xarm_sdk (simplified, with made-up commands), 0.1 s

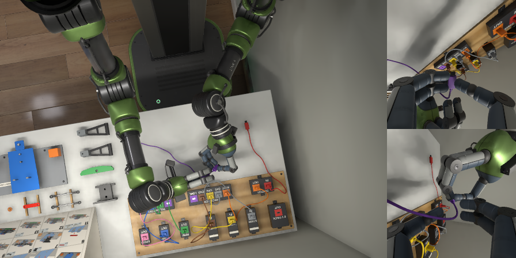R 515 29 135, -15 96 -25, -9 24 97, 27, tips 0 -22 130, 12 22 131, -12 21 131. L 502 47 122, 64 -24 -73, 64 69 33, 8, tips 0 13 127, 12 -11 130, -12 -11 130. Base. Camera 461 -22 1401, -7 2 -100, 18 98 0
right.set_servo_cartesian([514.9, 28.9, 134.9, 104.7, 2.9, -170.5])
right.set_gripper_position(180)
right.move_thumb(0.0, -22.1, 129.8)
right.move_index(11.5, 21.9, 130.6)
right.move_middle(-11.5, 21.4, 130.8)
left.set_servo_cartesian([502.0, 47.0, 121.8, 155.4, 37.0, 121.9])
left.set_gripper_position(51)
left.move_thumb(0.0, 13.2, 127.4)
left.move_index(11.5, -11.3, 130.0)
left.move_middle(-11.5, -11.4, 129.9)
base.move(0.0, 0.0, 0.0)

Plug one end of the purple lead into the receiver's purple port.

right.set_servo_cartesian([514.0, 31.4, 134.1, 104.6, 2.9, -170.5])
right.set_gripper_position(157)
right.move_thumb(0.0, -18.1, 127.8)
right.move_index(11.5, 19.9, 129.6)
right.move_middle(-11.5, 18.4, 129.8)
left.set_servo_cartesian([502.0, 46.8, 121.8, 155.4, 37.0, 121.9])
left.set_gripper_position(0)
left.move_thumb(0.0, 7.0, 124.2)
left.move_index(11.5, -4.8, 126.8)
left.move_middle(-11.5, -5.4, 126.7)
base.move(-0.1, 0.0, 0.0)
